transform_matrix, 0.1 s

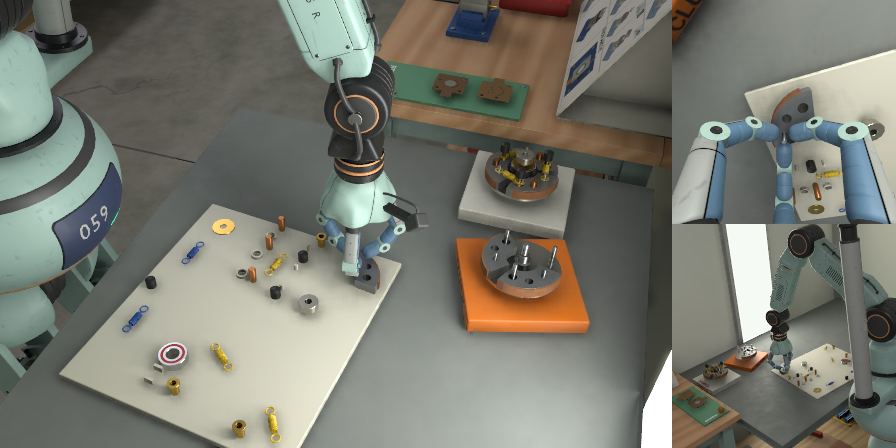R 438 61 22, 0 0 -100, -79 -62 0, 14, tips 0 -15 133, 13 8 132, -13 8 132. Base. Camera 639 -614 717, -24 70 -67, 95 32 0
matrix: 0.616 -0.788 0.002 0.438 -0.788 -0.616 -0.005 0.061 0.005 0.001 -1.000 0.022; gripper: 0.014; thumb: 0.000 -0.015 0.133; index: 0.013 0.008 0.132; middle: -0.013 0.008 0.132
base: 0.000 0.000 0.000

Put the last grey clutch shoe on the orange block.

gripper: 0.004; thumb: 0.000 -0.010 0.133; index: 0.009 0.005 0.132; middle: -0.009 0.005 0.132
